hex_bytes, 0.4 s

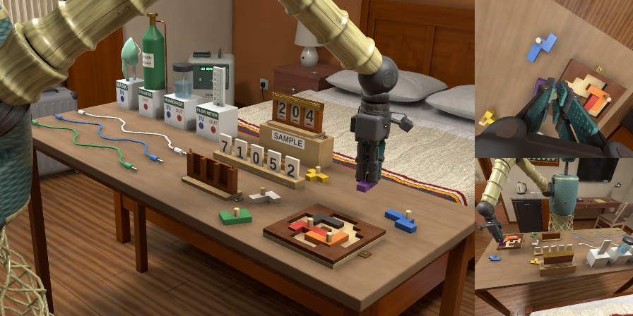R 313 526 1304, 0 100 1, -57 1 -82, 8. Camera 665, 1 36 93, 100 -1 0

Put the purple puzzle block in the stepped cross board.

8CBC558588037FB990FF8
